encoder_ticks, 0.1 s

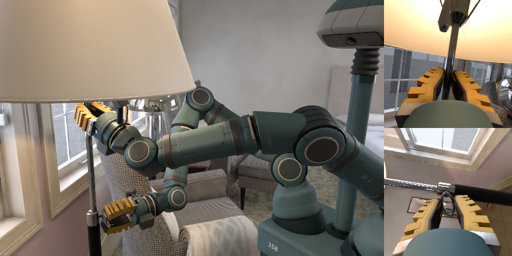R joints 45 38 31 124 160 62 42, 634 -294 960, 100 0 0, 0 -32 -95, 22. L joints -31 59 4 59 122 47 39, 660 -311 1242, 31 -87 39, -94 -33 0, 11. Torso joints 18. Camera 874 388 1369, -58 -78 -23, -81 59 1
2556,2477,2406,3453,3868,2755,2520,22,1693,2719,2097,2717,3433,2588,2497,11,18

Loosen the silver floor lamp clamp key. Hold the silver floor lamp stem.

2586,2486,2448,3453,3874,2742,2597,15,1692,2718,2097,2714,3432,2586,2499,5,18
